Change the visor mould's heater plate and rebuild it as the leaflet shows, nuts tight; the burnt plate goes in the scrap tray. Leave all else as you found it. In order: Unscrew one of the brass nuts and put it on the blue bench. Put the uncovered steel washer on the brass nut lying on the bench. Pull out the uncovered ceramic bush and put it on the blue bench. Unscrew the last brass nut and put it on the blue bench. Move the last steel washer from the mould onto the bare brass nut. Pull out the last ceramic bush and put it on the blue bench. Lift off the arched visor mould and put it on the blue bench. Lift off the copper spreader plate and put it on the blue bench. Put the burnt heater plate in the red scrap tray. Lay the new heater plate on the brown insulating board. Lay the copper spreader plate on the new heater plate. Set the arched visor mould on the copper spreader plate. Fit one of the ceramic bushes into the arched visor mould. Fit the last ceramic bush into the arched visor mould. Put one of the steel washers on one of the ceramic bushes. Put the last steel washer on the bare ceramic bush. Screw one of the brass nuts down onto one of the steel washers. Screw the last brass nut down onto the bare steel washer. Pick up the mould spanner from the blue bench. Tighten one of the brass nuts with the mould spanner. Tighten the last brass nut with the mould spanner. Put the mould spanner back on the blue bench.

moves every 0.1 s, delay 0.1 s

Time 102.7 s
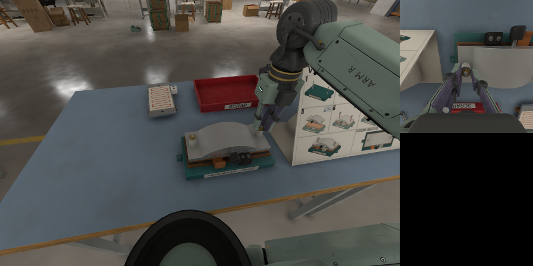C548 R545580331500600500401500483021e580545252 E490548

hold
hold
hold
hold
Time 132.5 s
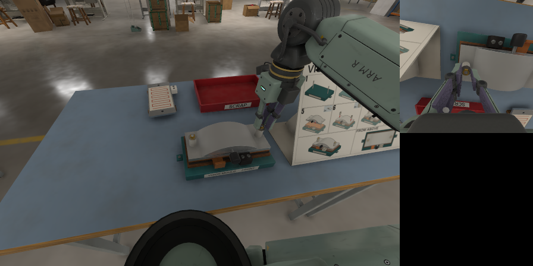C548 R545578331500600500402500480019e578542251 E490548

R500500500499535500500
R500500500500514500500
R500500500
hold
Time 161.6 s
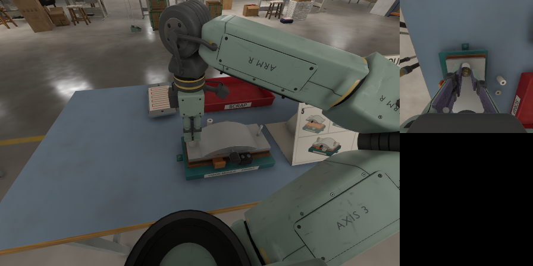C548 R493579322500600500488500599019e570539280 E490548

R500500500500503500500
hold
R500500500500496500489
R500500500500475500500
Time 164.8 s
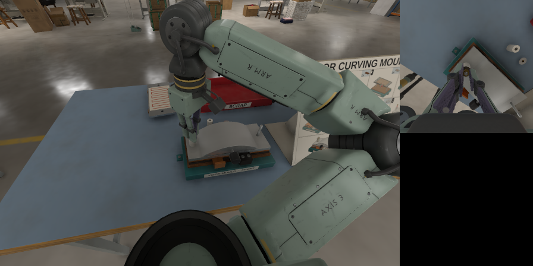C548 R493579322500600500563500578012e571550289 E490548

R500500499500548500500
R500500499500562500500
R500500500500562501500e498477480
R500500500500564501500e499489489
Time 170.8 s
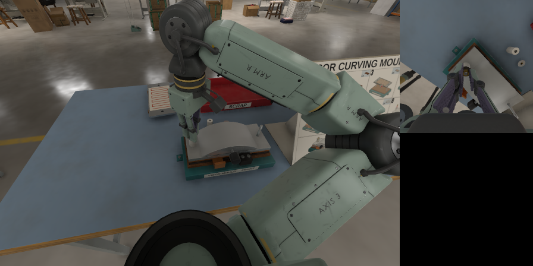C548 R493579322500600500559500580014e571551290 E490548

R501500499500561501500
R500500500500564500500e498473477
R500500500499564500500e498489492
R500500500499563500500e500499500
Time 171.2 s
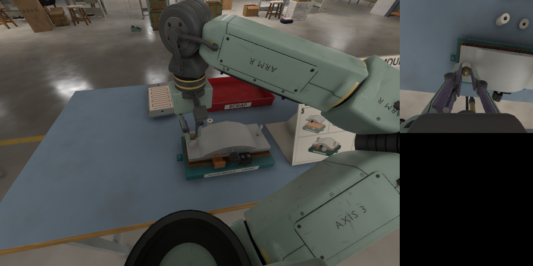C548 R493579322500600500596500530020e570539280 E490548

R500500500500563501500e501501500
R499500500500563500500e501500499
R499500500500562500500e500502502
R500500500500562500500e500502502
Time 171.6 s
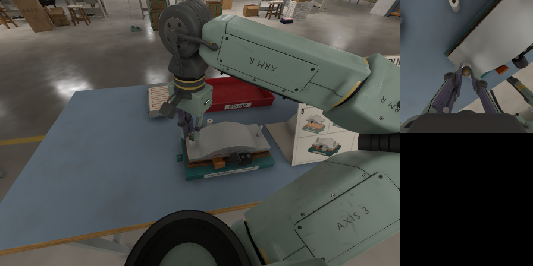C548 R493579322500600500576500435020e570539280 E490548

R500499500500564500500e500500500
R500500500500563500500e499497498
R499500500499564500500e500501501
R500500500499563500500e500502502
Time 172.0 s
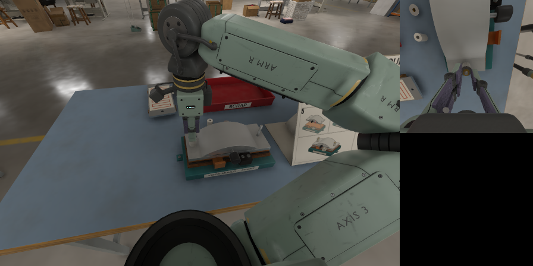C548 R493579322500600500497500400020e570539280 E490548

R500500501500563500500e500500500
R500500501500562500500e500497498
R500500500500563500500e500500500
R500500500500563500500e501502501
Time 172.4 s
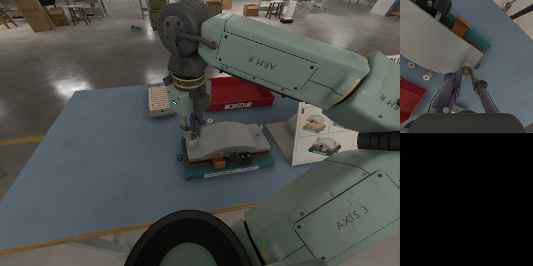C548 R493579322500600500421500439020e570538280 E490548

R500500500500564500500e500502501
R500500501500564500500e500500500
R501500500500562500500e500500500
R501500500499564500500e500499499
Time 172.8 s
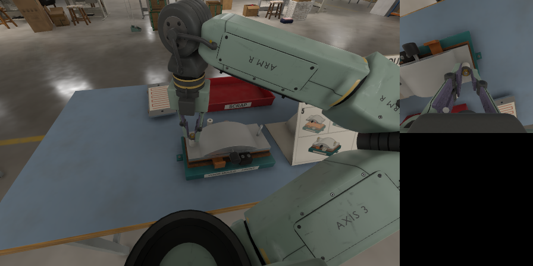C548 R493579322500600500402500522020e570539280 E490548

R500500500499564500500e501502501
R500500500500562500500e500502502
R500500500500563500500e500498498
R501500500500560500500e499494495
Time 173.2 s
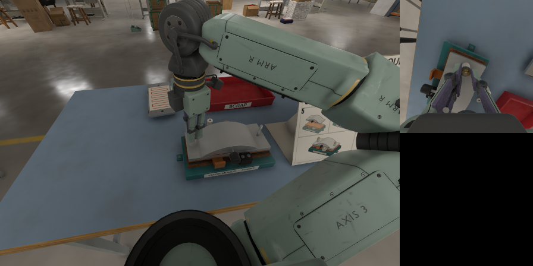C548 R493579322500600500455500589020e570539280 E490548

R500500500500539500500
R500500500500516500500
hold
hold
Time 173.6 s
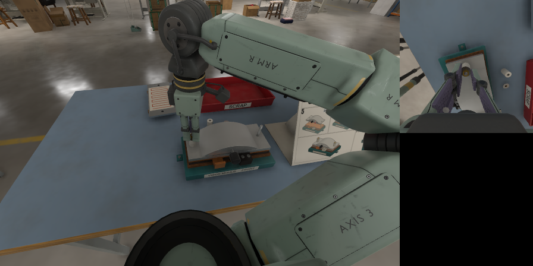C548 R493579322500600500511500599020e570537278 E490548

R500500500500475500488e503519516
R500500500500450500500e504531525
R499500501500436500500e503527522
R499500500500437500500e500511510
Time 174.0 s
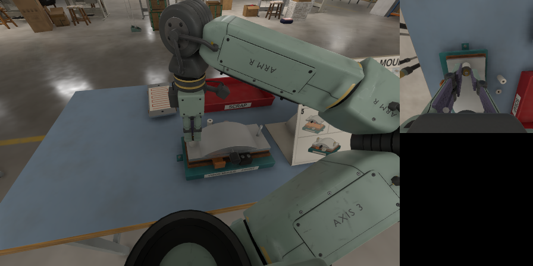C548 R493579322500600500490500600020e571543284 E490548

R499499500500437500500e500502503
R500500500500437500500e500497498
R500500500501437500500e500497497
R499500500501437500500e500498499
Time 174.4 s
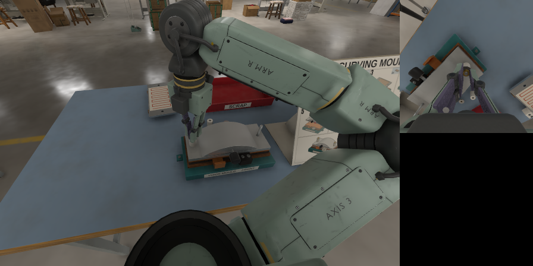C548 R493579322500600499411500545013e571546286 E490548

R499500500501437500500e500501501
R499500500500436500500e500502502
R499500500500436500500e500503502
R499500500500438501500e500503502
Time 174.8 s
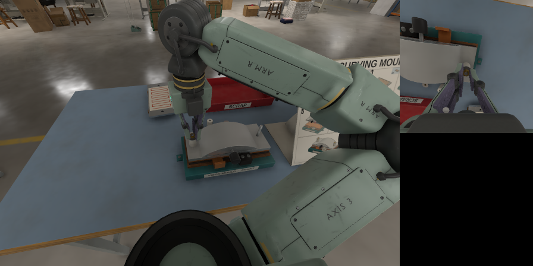C548 R493579322500600500409500459012e571546286 E490548

R499500500500438501500e501500499
R499500500500436501500e500498498
R499500500501438500500e500499499
R499500500501437500500e500500500
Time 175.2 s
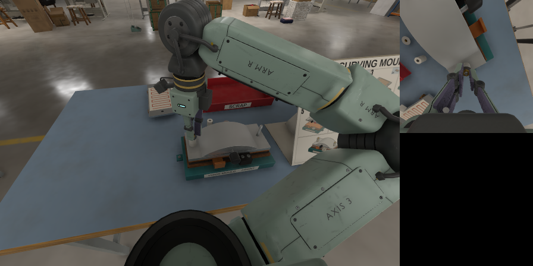C548 R493579322500600500474500403012e571546286 E490548

R499500500500437501500e501500499
R499500500500437501500e500501500
R500500500500437500500e500502501
R500500500500437500500e500503502
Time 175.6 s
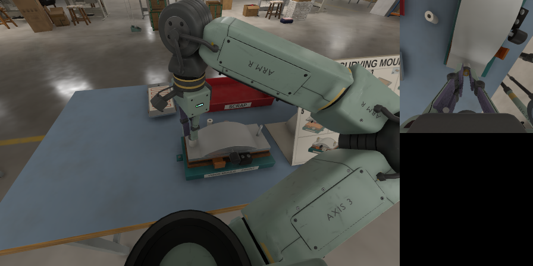C548 R493579322500600500558500419012e571546286 E490548

R500500500500437500500e500498498
R500500500500436500500e501498498
R500500500500437500500e500499500
R500500500500437500500e500504503
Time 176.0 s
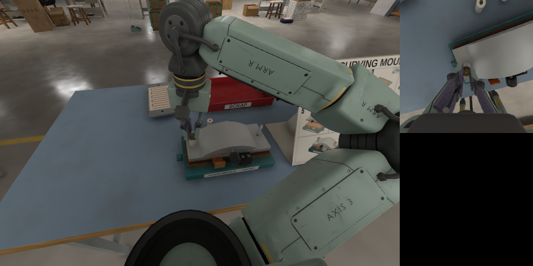C548 R493578322500600500599500483012e571546286 E490548

R500500500500436500500e500514511
R500500500500440500500e500513510
R500500500500461500500e500506505
R500500500500487500510
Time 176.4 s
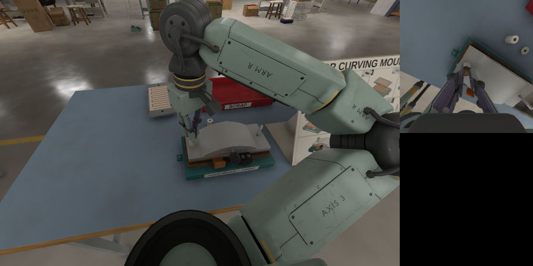C548 R493578322500600500576500565012e571549289 E490548

R500500500500520500507
R500500500500544500500e500472477
R500500499500557500500
R500500500500559500500e498478481
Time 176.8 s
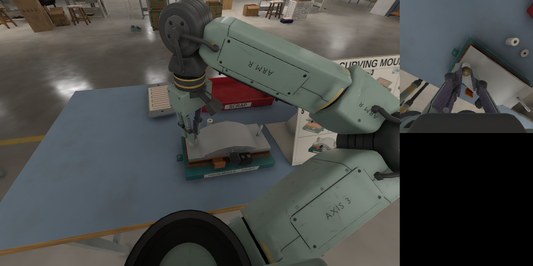C548 R493578322500600500573500568019e571544285 E490548

R500500500500559501500e499493493
R500500500500559501500e500502501
R500500500500558500500e500501501
R499500500499559500500e500502502
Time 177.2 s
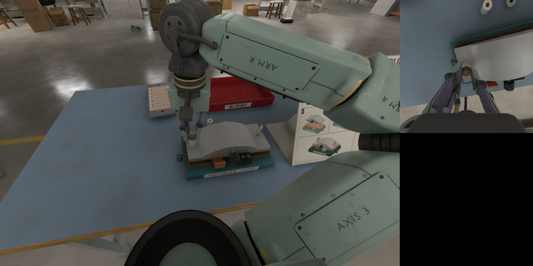C548 R493579322500600500599500483019e571539280 E490548

R499500500499559500500e499498500
R500500500500559500500e500499499
R500500500500559500500e500498498
R500500500500558500500e500500500
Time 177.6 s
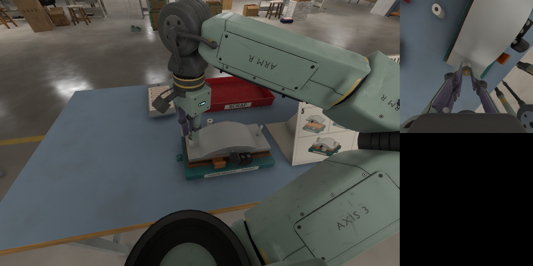C548 R493579322500600500554500416019e570538280 E490548

R500500500500559500500e500502502
R499500500500558500500e501504504
R499500501500559500500e500502502
R500500501500558500500e500501501
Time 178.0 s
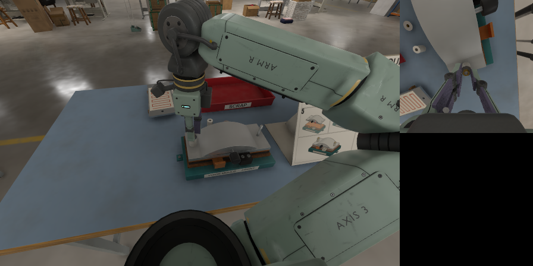C548 R493579322500600500475500403019e570539280 E490548

R500500500500559500500e500498498
R500499500500559500500e500499500
R500500500499559500500e500499499
R500500501499560500500e501501500
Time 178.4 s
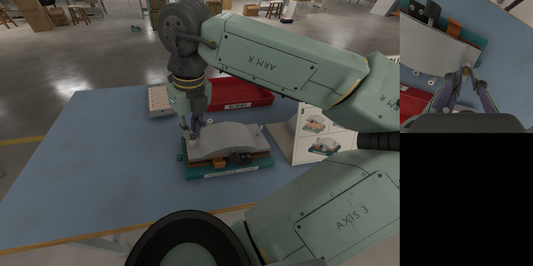C548 R493579322500600500412500452019e570539280 E490548

R501500500500560500500e501502501
R500500500500559500500e501501500
R500501500500558500500e500501500
R500500500500557500500e500498498
